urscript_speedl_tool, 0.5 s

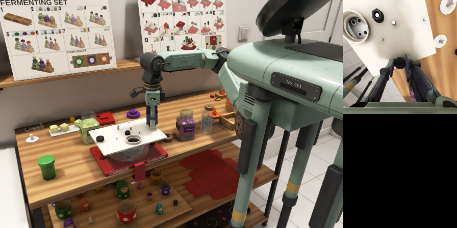R -62 514 968, 0 100 0, -13 0 99, 25. Base. Camera 632, 1 44 90, 100 -3 0

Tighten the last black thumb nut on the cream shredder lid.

speedl(in_tool([0.000, 0.000, 0.000, 0.00, 0.01, 1.21]), a=5)
rq_move(255)
set_base([0.000, 0.000, 0.000])
